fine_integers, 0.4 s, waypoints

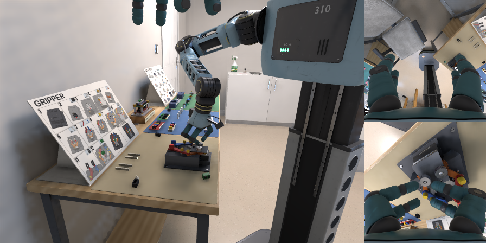R 290 -250 63, 7 -19 -98, 95 32 0, 19, tips 19 -17 109, 19 18 109, -19 17 109, -19 -17 109. L 563 87 448, 0 0 -100, 0 -100 0, 112, tips 19 66 131, 19 -66 131, -19 -66 131, -19 66 131. Base. Camera 695 350 401, -47 -82 -33, -87 50 0
29046,-24969,6305,17368,24100,-1752,1881,1862,-1742,10914,1857,1759,10939,-1857,1701,10917,-1857,-1697,10864,56298,8683,44763,-31401,-16,52,11170,1857,6611,13104,1857,-6609,13103,-1857,-6608,13104,-1857,6615,13101,0,0,0

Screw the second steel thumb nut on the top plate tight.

29957,-24361,6138,10274,27639,-1079,0,1861,-998,10666,1857,806,10538,-1857,799,10519,-1857,-798,10534,56287,8661,44767,-31410,-16,32,11170,1857,6611,13104,1857,-6609,13103,-1857,-6608,13104,-1857,6615,13101,7,1,4
